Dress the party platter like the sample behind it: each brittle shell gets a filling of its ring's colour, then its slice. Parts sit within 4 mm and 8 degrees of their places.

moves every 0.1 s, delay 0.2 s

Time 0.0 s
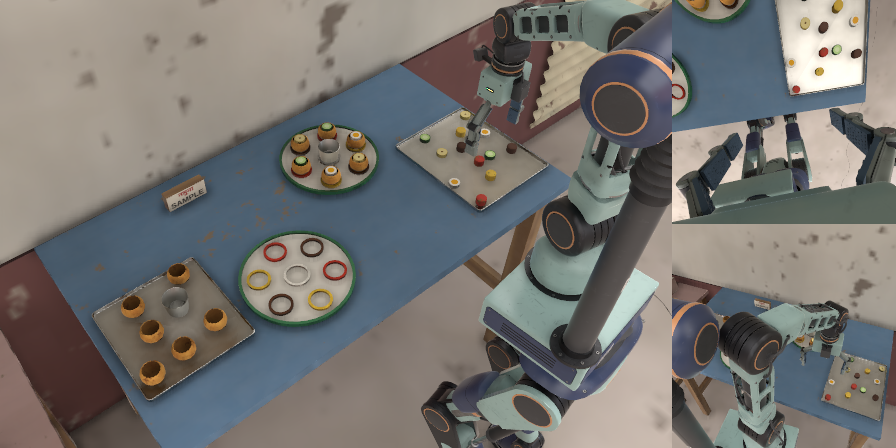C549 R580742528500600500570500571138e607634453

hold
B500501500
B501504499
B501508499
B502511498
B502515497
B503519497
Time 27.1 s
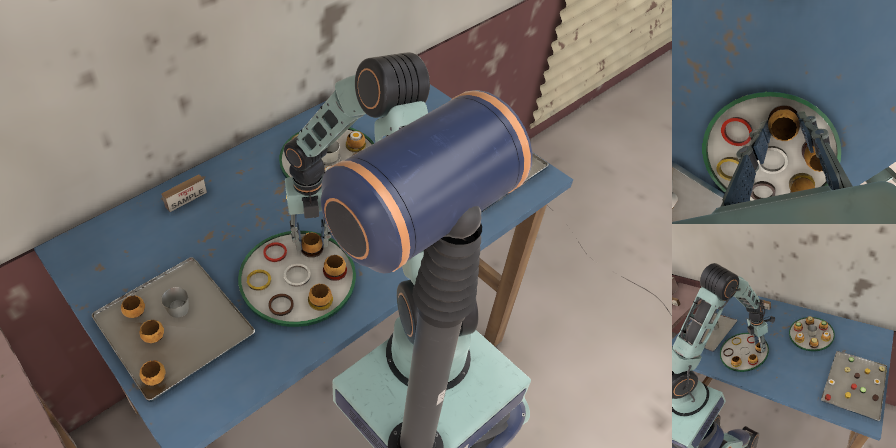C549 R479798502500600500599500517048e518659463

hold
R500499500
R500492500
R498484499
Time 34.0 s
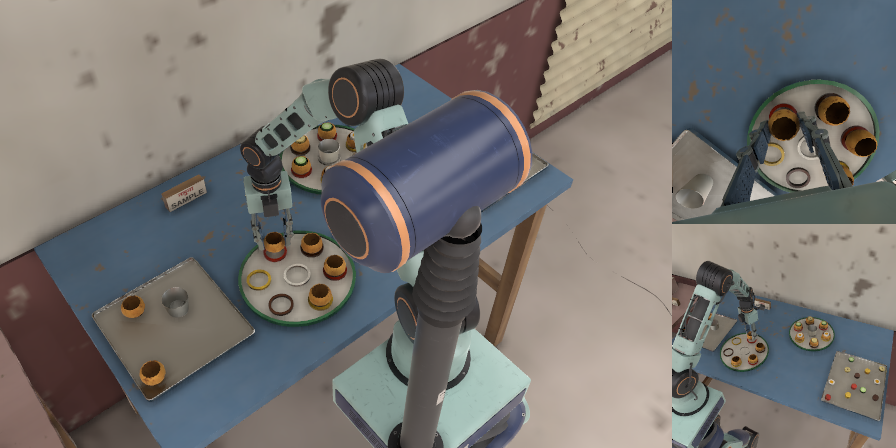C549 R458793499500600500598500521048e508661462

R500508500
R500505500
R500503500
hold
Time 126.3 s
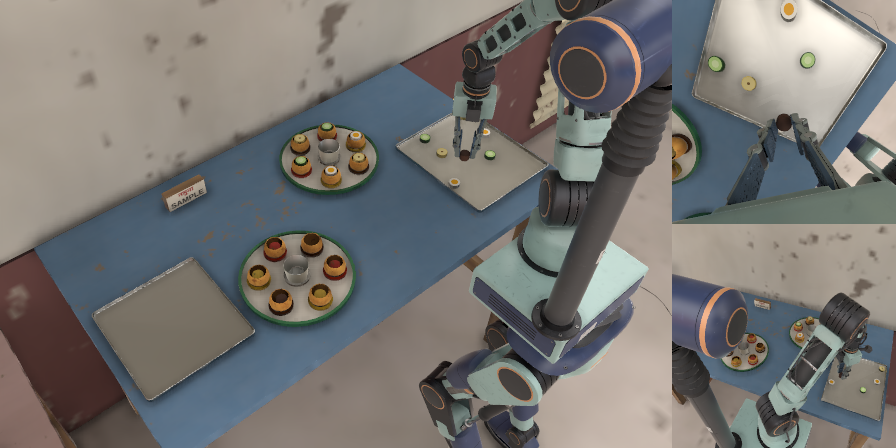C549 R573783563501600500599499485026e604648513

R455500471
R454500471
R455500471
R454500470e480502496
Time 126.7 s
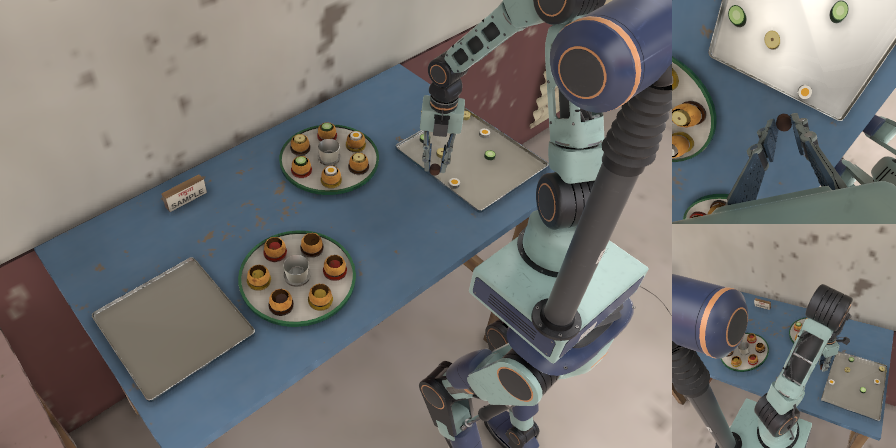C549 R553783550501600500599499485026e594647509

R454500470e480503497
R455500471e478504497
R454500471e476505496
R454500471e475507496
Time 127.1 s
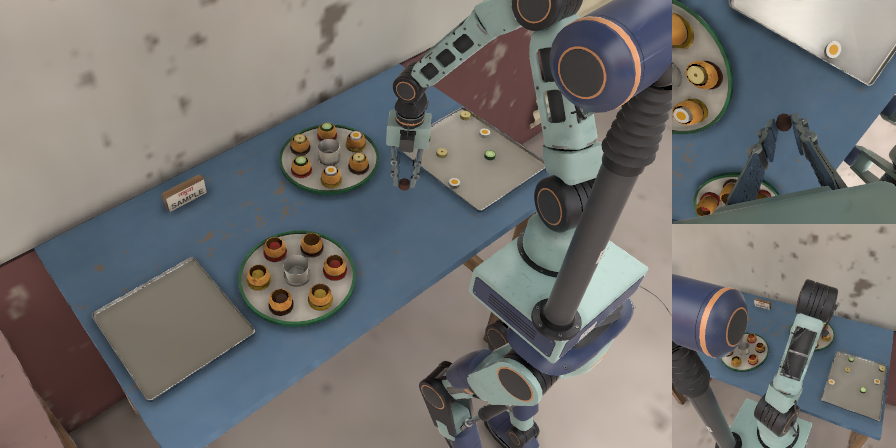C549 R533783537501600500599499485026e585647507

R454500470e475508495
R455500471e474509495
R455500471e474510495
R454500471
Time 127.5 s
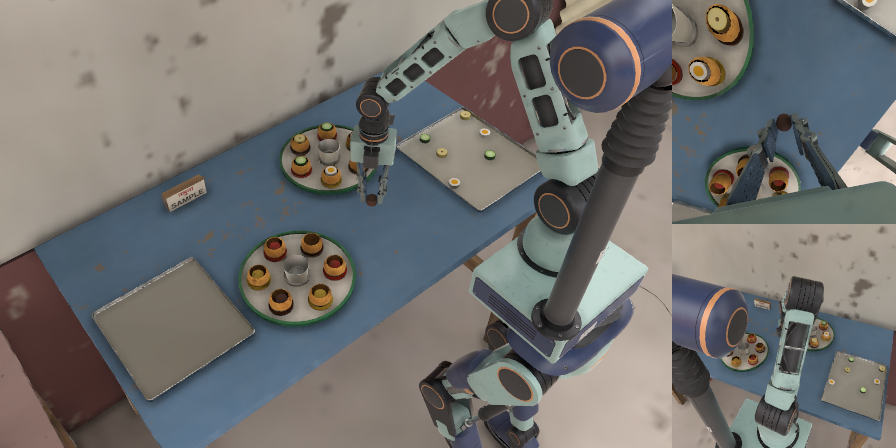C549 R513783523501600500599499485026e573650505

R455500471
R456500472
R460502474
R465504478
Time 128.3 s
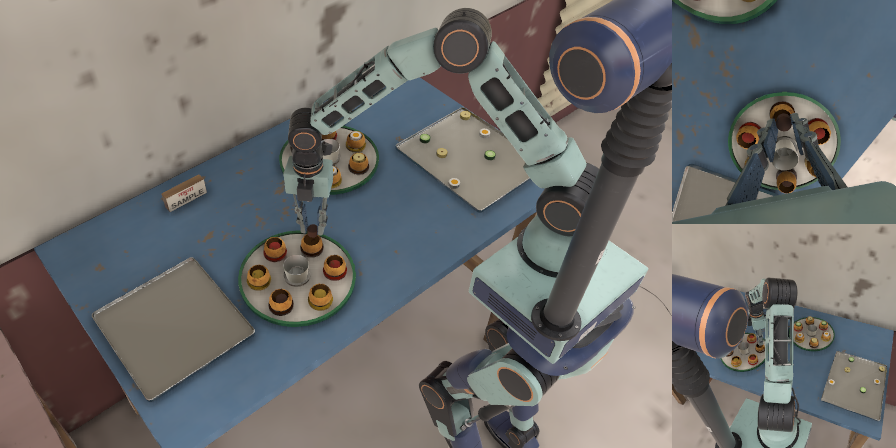C549 R480785502501600500599499485026e550662498

hold
hold
R500507500
R500512500
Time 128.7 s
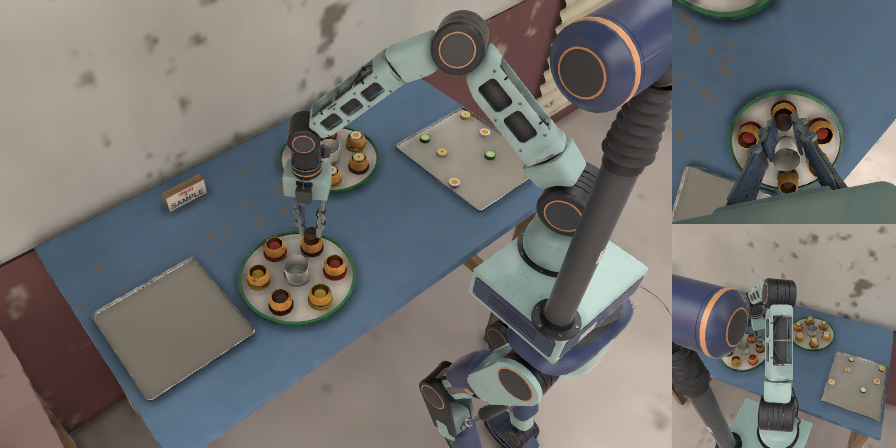C549 R480786502500600500599500485026e549663498

R500513500
R500510500
R500507500
hold
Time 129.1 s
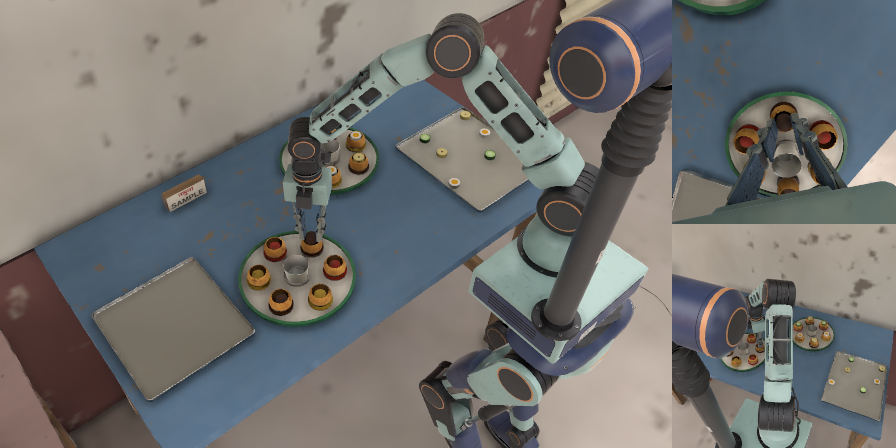C549 R480791502500600500599500485026e547664499

R500501500
R500501500500500500503
hold
R501499500
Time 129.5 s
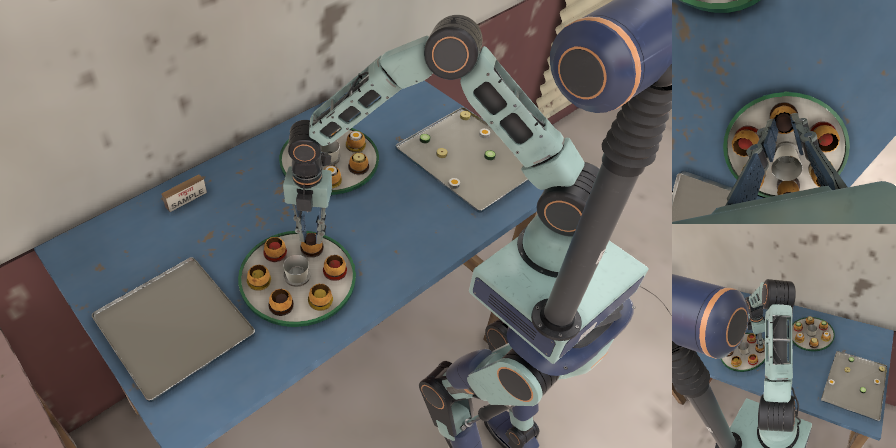C549 R480792502500600500599500485026e547665499

R501493500e504497503
R503486502
R515486509
R528489517500501500511
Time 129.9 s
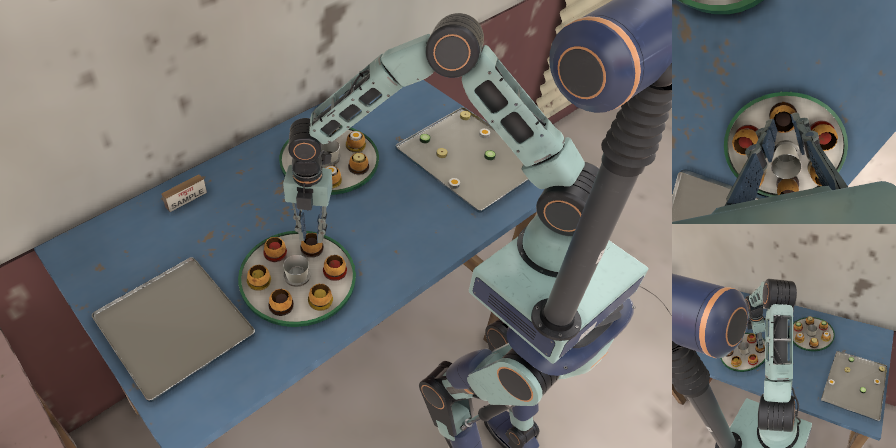C549 R480790502500600500599500485029e547665499

R537493523500504500500
R541497525500508500500
R543500525500510500500
R544500526500510499500
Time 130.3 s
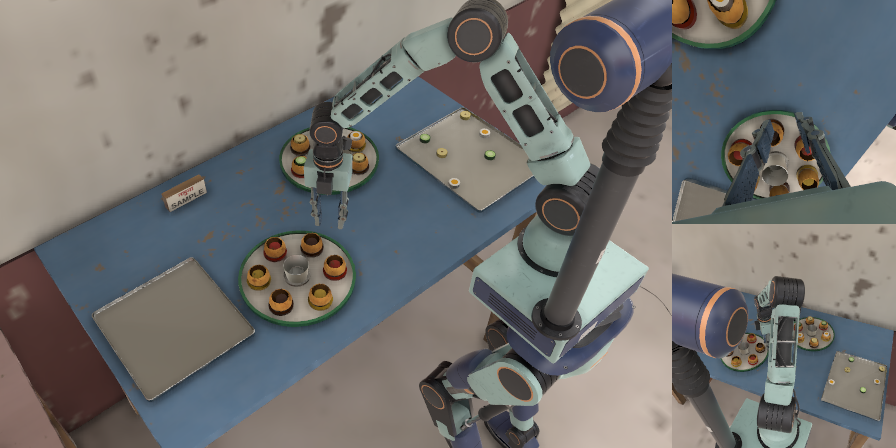C549 R493786510500600500598500480040e556658501

R543500526500509499500
R543500525500509499500e525491507
R544500526500510499500
R543500526500510500500
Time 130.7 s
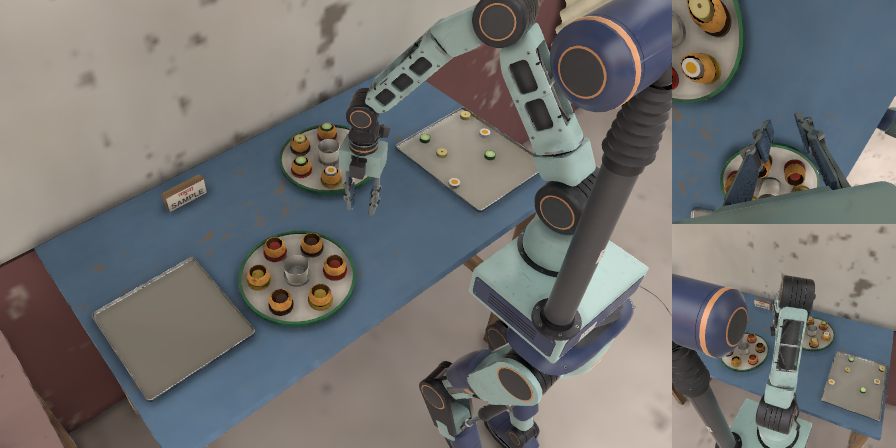C549 R512786521500600500594500466040e567652502

R542500525500510500500
R542500525500510499500
R544500526500510499500
R544500526500509499500
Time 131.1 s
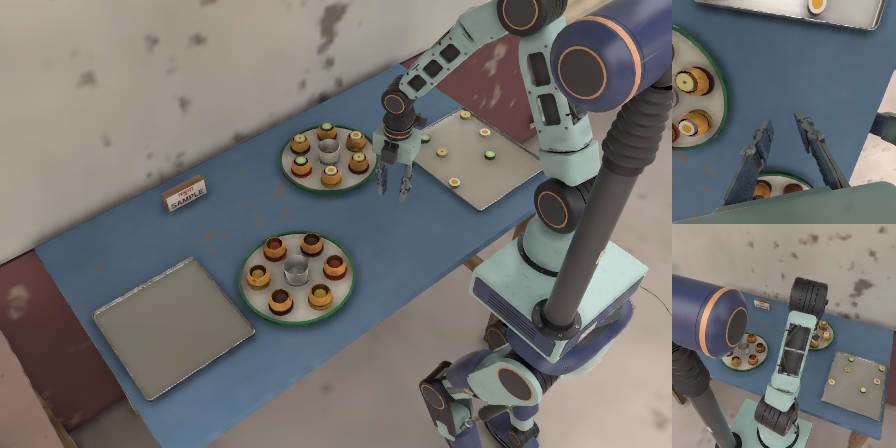C549 R530786533500600500588500452040e578648504

R543500525500509499500
R543500526500510499500
R542501526500510500500
R542503525500510500500e519502510
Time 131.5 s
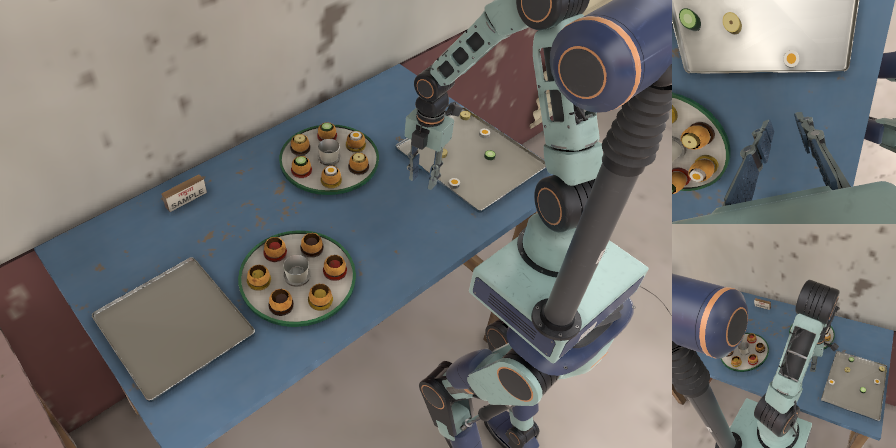C549 R549786544500600500580500440040e586646506

R538508522500509499500e515505513
R530513518500509499500
R518516511501509499500
R507514505501507500500
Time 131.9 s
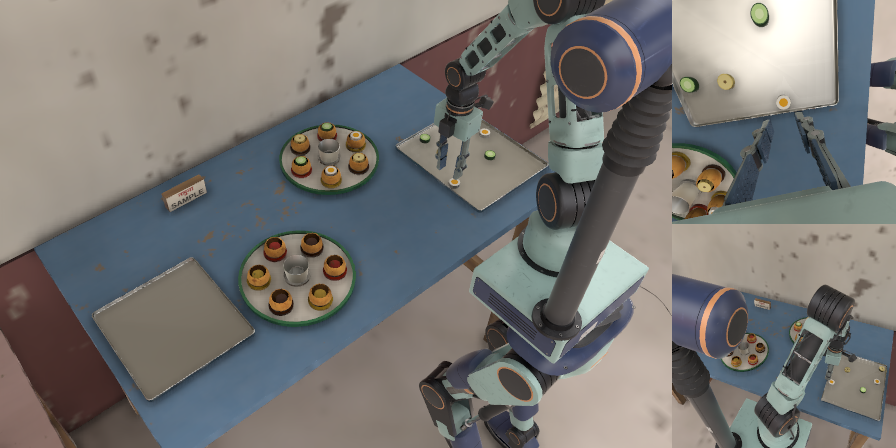C549 R567788555500600499570499429040e594647510

R501508501500504500500
hold
hold
hold
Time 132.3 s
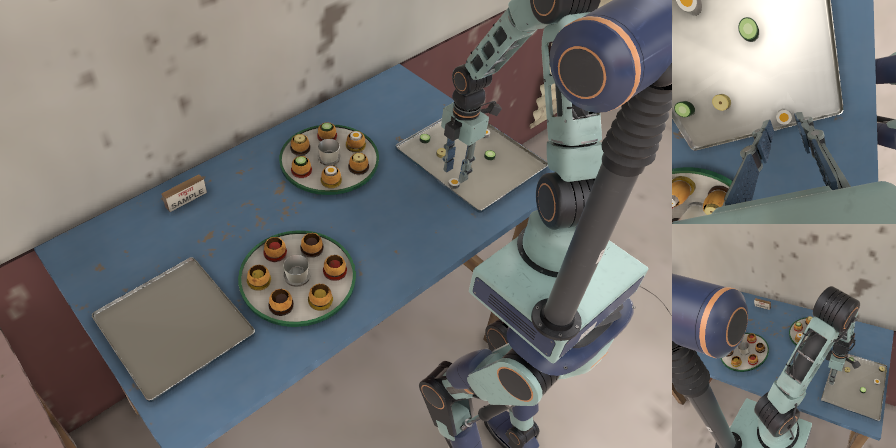C549 R570793557500600499563499423040e595650515

hold
R500508500
R501515499
R501516499
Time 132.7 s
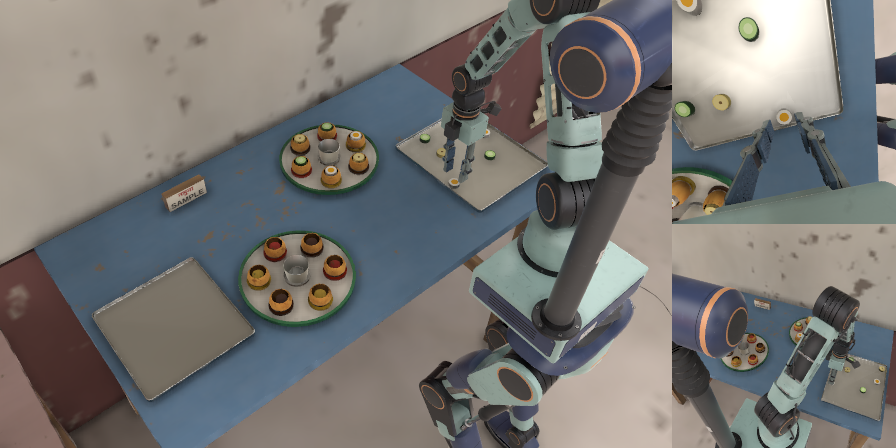C549 R570794557500600499563499423040e594650515

R500512500501500500500
R500508500
R500504500
R500502500
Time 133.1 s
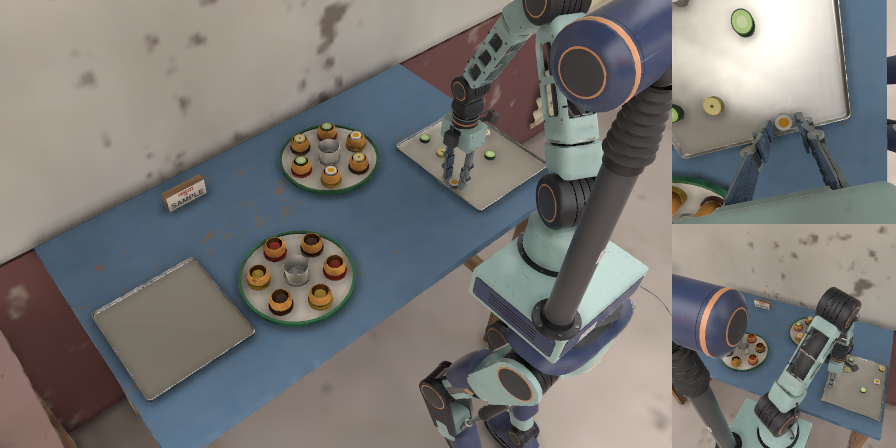C549 R570800557500600500563500423040e592653519

hold
hold
R500500500500500500489
hold
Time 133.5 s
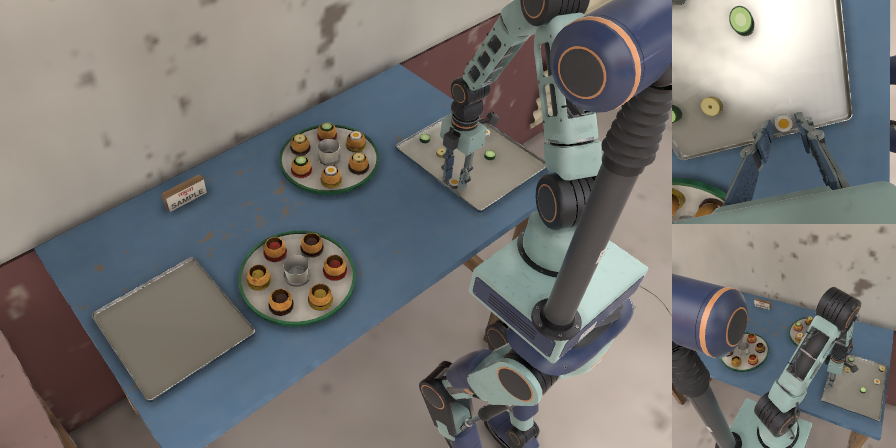C549 R570801557500600500564500423040e592654520

hold
hold
R500498500
R500492500
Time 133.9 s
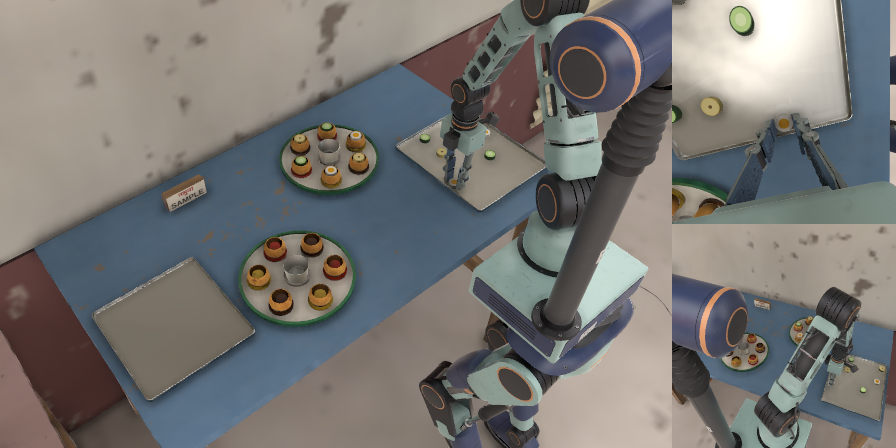C549 R570801557500600500564500423030e592654520

R499484499
R492474494
R483468489
R472473482
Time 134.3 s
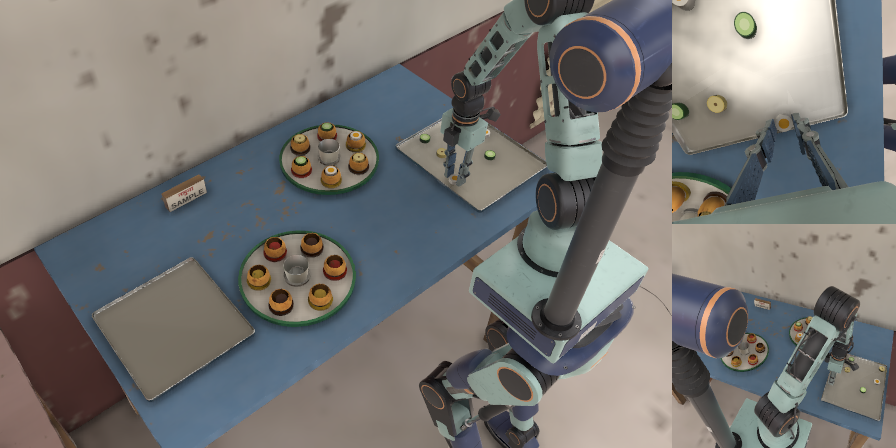C549 R570796556500600500563500423030e593652517

R463481476
R457491473e485496487
R455497471e483500492
R456501472
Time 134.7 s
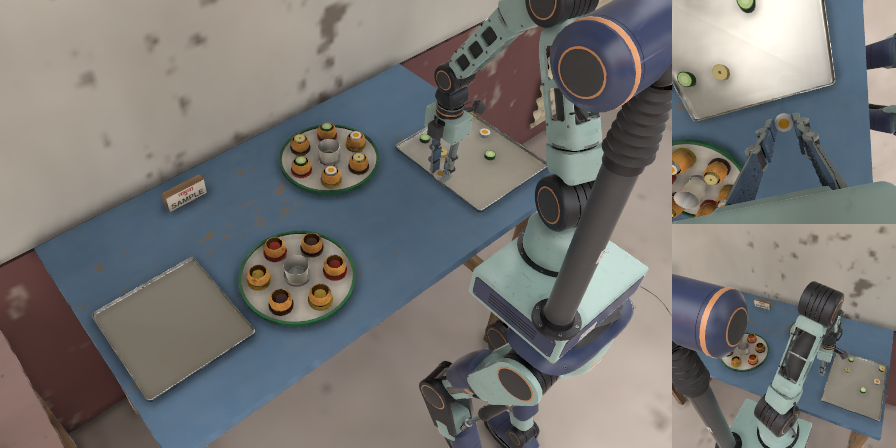C549 R556785548500600500563500423030e590646506

R455501472
R455500471
R455500471
R455500471
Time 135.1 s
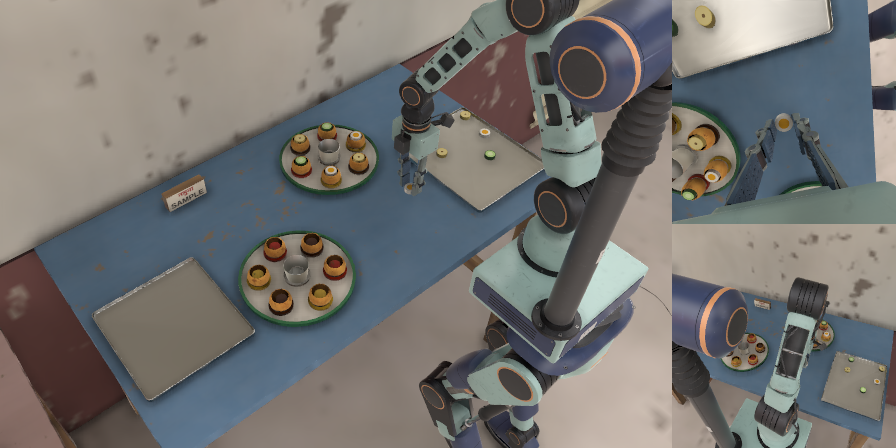C549 R537785535501600500563500423030e581646502

R457500472
R456500472
R456500472e478509496
R455500471
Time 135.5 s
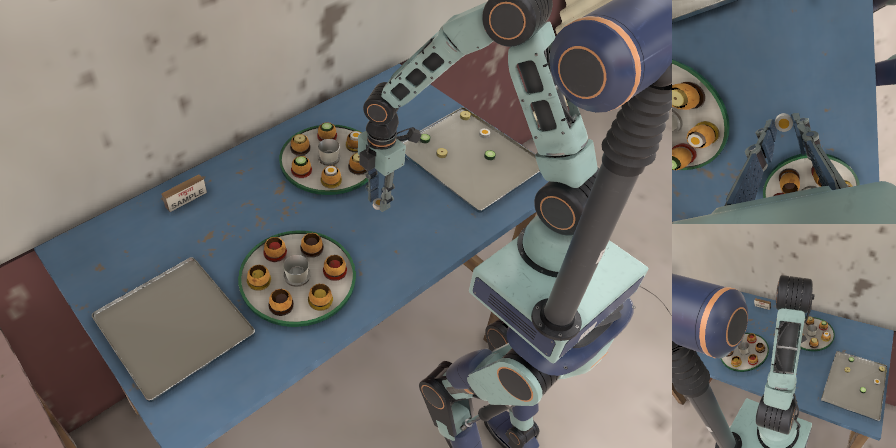C549 R517785522501600500563500423030e571648498

R456500472
R456500471
R454500471
R455500472
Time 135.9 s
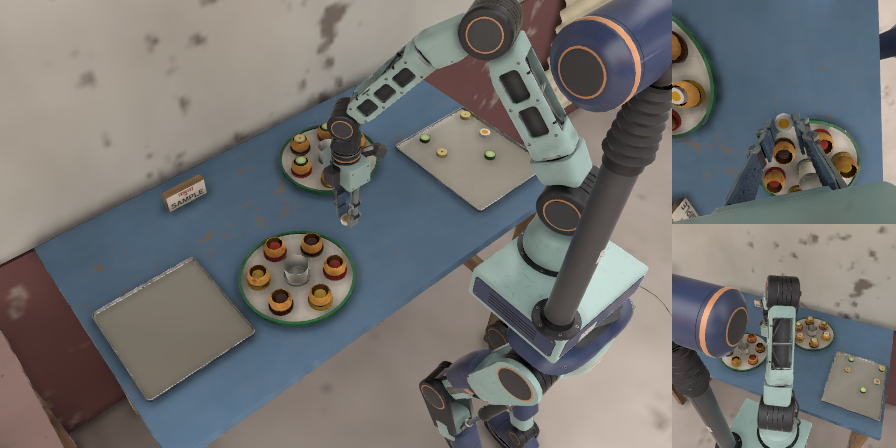C549 R498785509501600500563500423030e560653495

R456500471
R456500471e475519492
R456500472
R455500472
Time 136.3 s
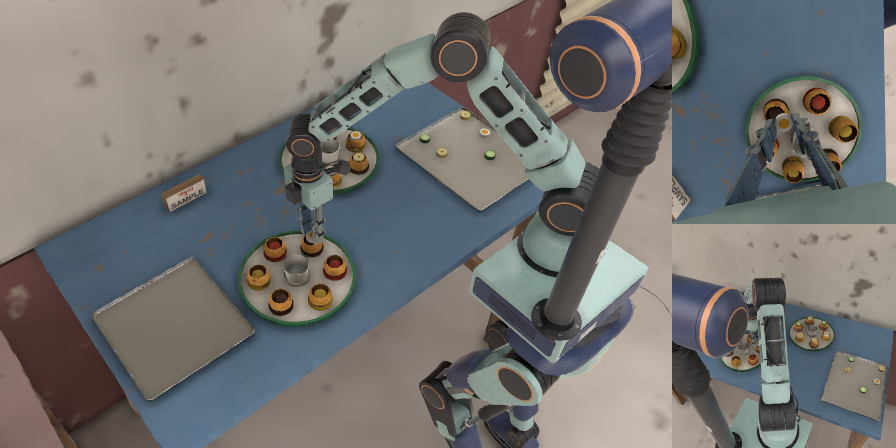C549 R478785496501600500564499423030e548660490

R456500472
R460501475
R466503478
R477506485
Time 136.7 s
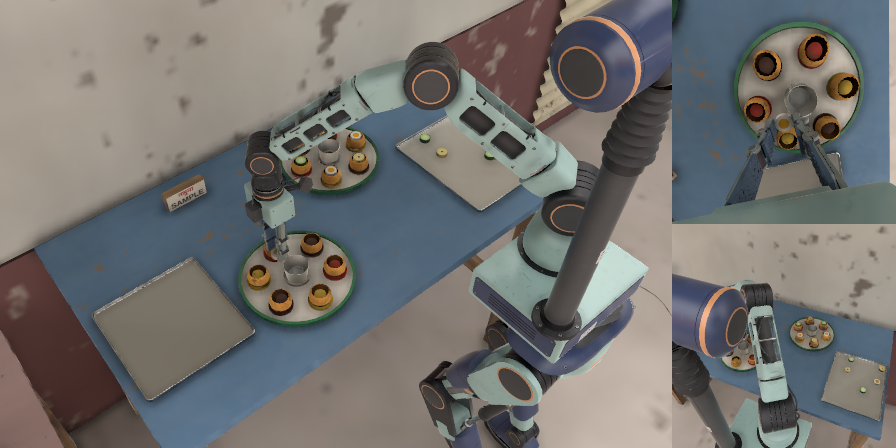C549 R459785484501600500564499423030e536670485

R489507493
R496505498
hold
hold
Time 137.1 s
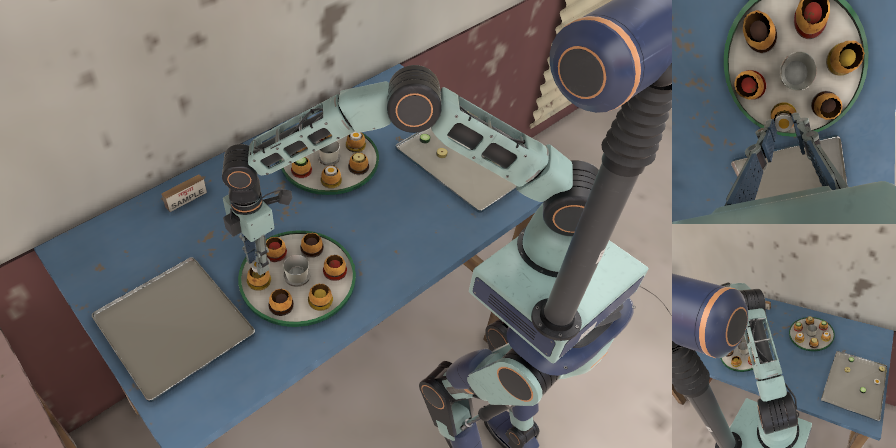C549 R451788478501600500564499423030e529679480

hold
R500504500
R499509500499500500500
R499510500
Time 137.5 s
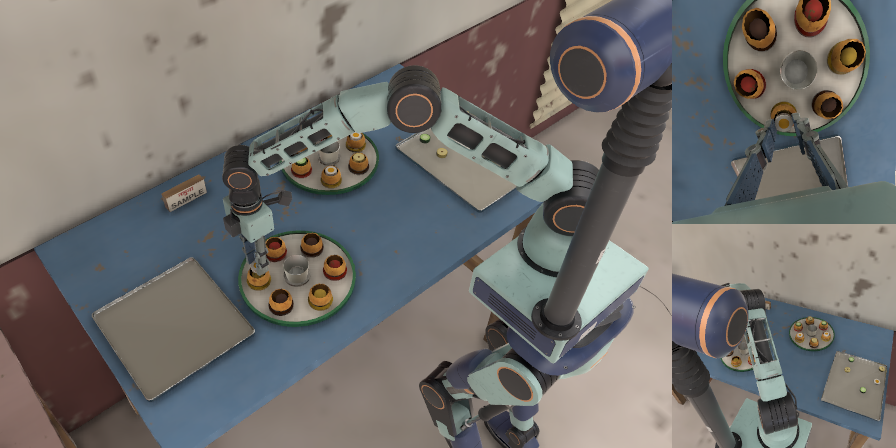C549 R451788478500600500564500423030e529679480

R500507500
R500504499
R500503500
hold
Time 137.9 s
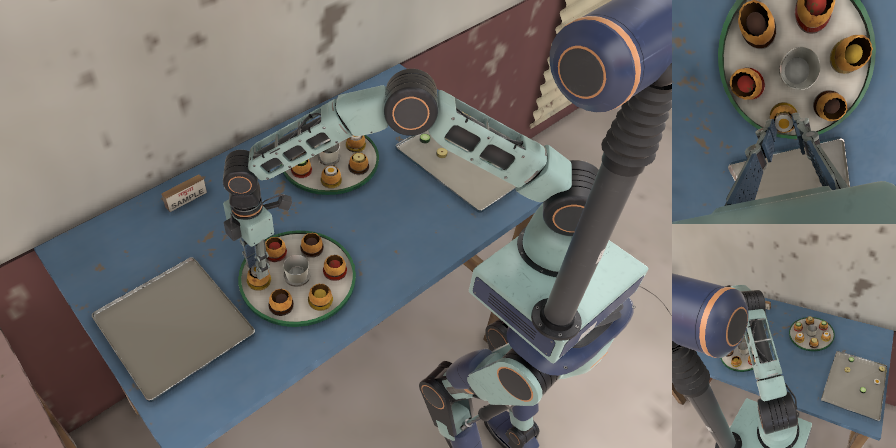C549 R450791478501600499564499423030e528681481

R500500500500500500510
hold
hold
hold
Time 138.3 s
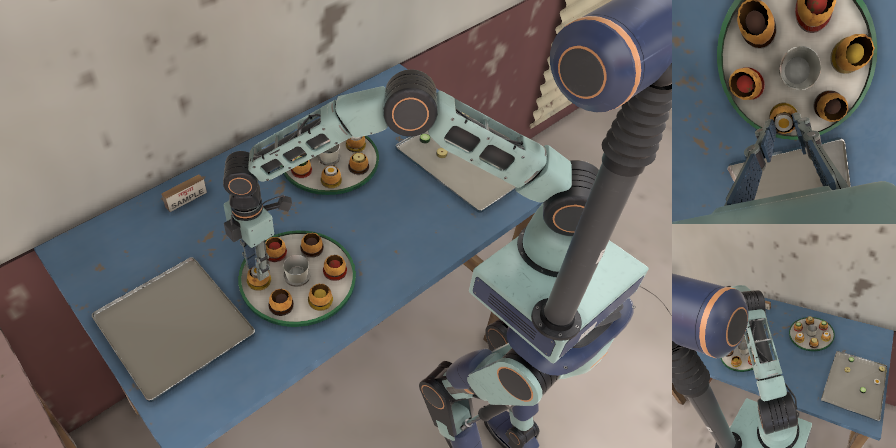C549 R450792478501600499564499423036e528681481

R501499501
R502493502
R506487506
R516487514
R526489524e519477516
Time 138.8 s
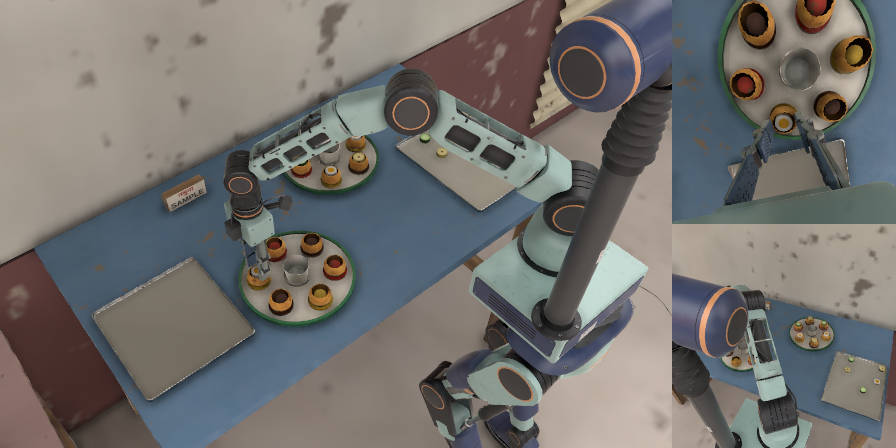C549 R451791478500600499564499423040e529680481

R533493532500499500500e523476520
R538497535e524478519
R539500535e524480518
R538500535500499499500
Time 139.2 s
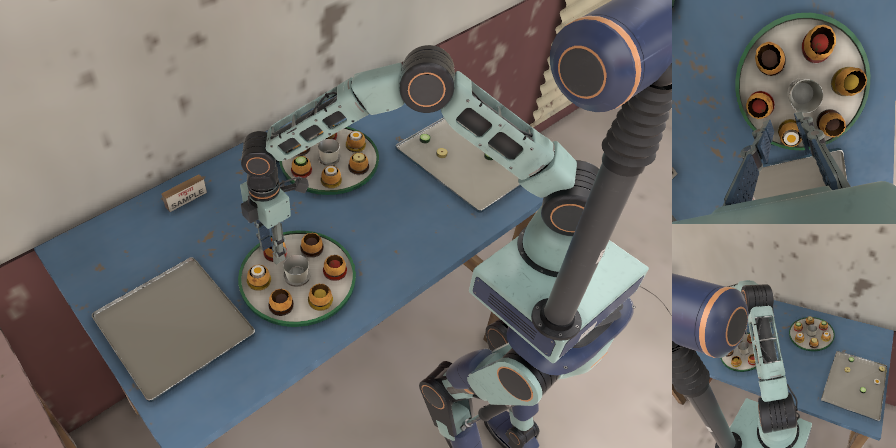C549 R461786488500600499564500423040e536671487

R538500536
R538500536
R539500536500499500500
R539500535
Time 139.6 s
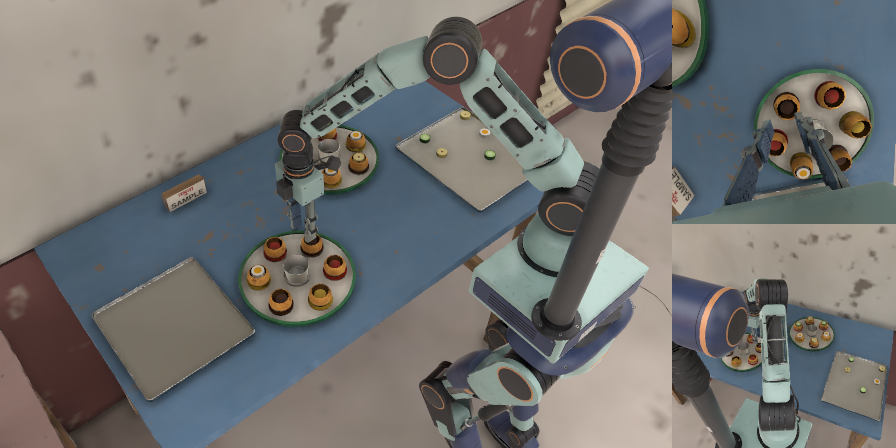C549 R477786503500600499565499424040e547662494

R539500535
R538500536500499499500e523492516
R538500536e523494516
R538500536e522494514
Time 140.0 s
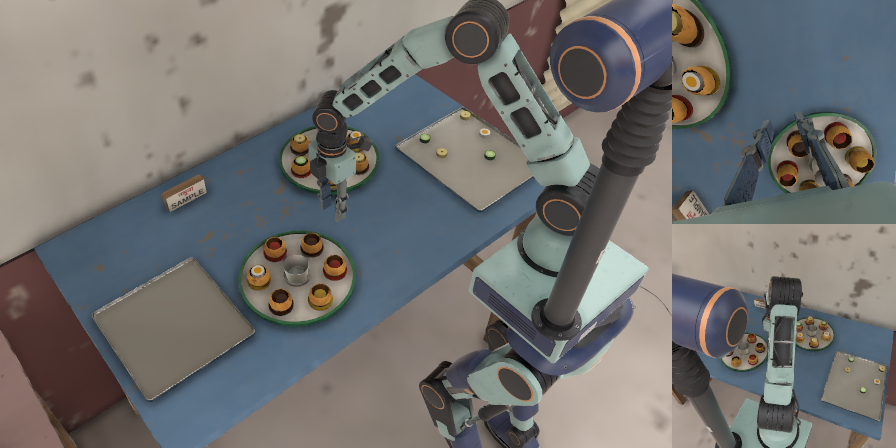C549 R494786519500600499566500425040e557657500

R539500535e521495513
R539500535501499499500e521496512
R538500536
R538500536500499500500
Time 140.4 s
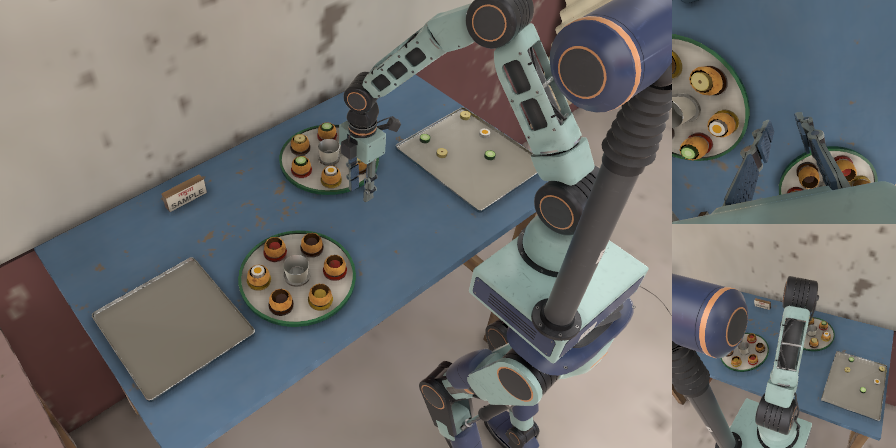C549 R511786535500600499566499425040e567654507

R539500536
R539500536
R538500535500499499500
R538500536
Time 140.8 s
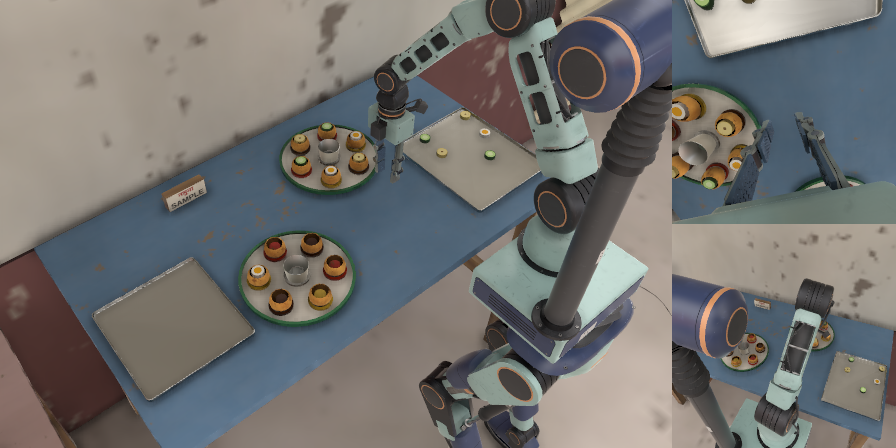C549 R528786551500600499567500426040e577654513

R539500536e521504514
R538500535501499500500e522505515
R539501535
R537503534
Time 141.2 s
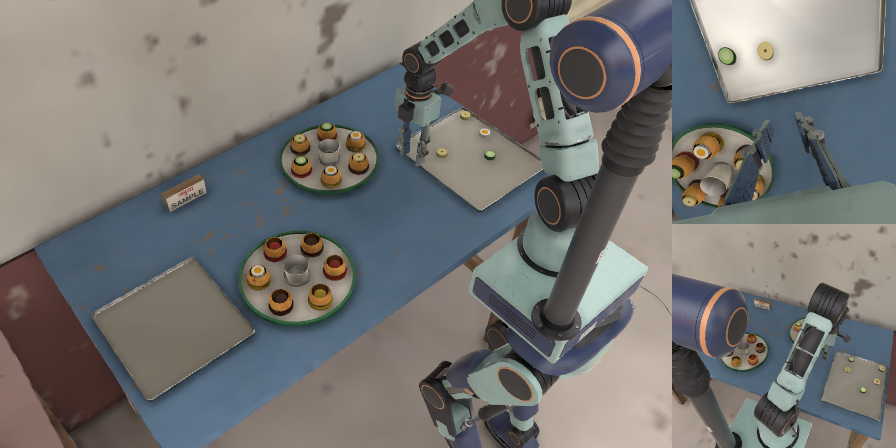C549 R545786567500600499568499427040e585655519

R533508531
R527513525500499500500
R517516515
R507514507
